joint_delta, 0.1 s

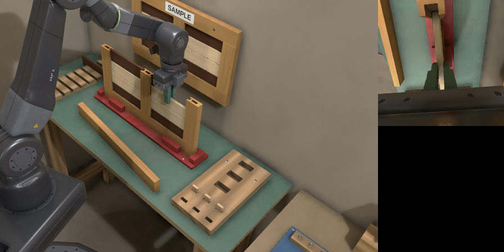R joints 20 35 83 0 62 -91, 509 -235 192, 0 0 -100, 95 -33 0, 9. Torso joints 471. Base. Camera -413 -644 973, 70 25 -66, 40 -91 8

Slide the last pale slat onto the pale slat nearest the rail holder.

R500501501500499500516 B500500500
